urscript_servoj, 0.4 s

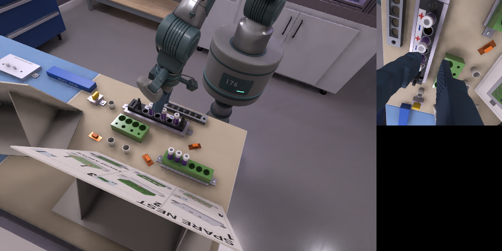R joints 22 35 101 -14 42 84, 541 -248 124, -2 -16 -99, 99 -10 0, 29. Torso joints 259. Base. Camera 950 -111 605, -61 -5 -79, -26 95 14
servoj([0.3816, 0.6097, 1.7664, -0.2404, 0.7349, 1.4667])
rq_move(173)
set_torso([0.259])
set_base([0.000, 0.000, 0.0000])

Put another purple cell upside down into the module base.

servoj([0.0991, 0.6904, 1.6594, -0.6369, 0.9047, 2.0019])
set_base([0.000, 0.000, -0.0003])
